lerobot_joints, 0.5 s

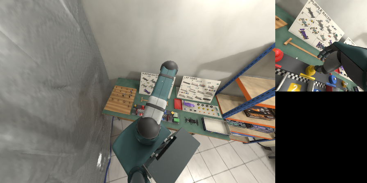R joints 64 66 137 -67 1, 229 -315 162, 6 -10 -99, 41 -90 12, 28, tips 14 25 124, 24 68 126, 6 68 125. Torso joints 910. Base. Camera -5 126 1053, 45 -38 -81, -65 -76 0
{"j1.pos": 64.3, "j2.pos": 66.3, "j3.pos": 136.9, "j4.pos": -66.9, "j5.pos": 1.5, "grip.pos": 29, "thumb_x.pos": 14.1, "thumb_y.pos": 24.9, "thumb_z.pos": 124.0, "index_x.pos": 24.1, "index_y.pos": 67.8, "index_z.pos": 125.5, "middle_x.pos": 6.0, "middle_y.pos": 68.1, "middle_z.pos": 125.5, "t1.pos": 910.2, "forward.pos": 0.0, "left.pos": 0.0, "turn_left.pos": 0.0}

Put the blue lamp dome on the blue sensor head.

{"j1.pos": 64.3, "j2.pos": 65.3, "j3.pos": 137.8, "j4.pos": -67.4, "j5.pos": 1.4, "grip.pos": 28, "thumb_x.pos": 15.1, "thumb_y.pos": 25.7, "thumb_z.pos": 124.5, "index_x.pos": 24.1, "index_y.pos": 67.6, "index_z.pos": 125.5, "middle_x.pos": 5.9, "middle_y.pos": 68.9, "middle_z.pos": 124.9, "t1.pos": 910.0, "forward.pos": 0.0, "left.pos": 0.0, "turn_left.pos": 0.0}
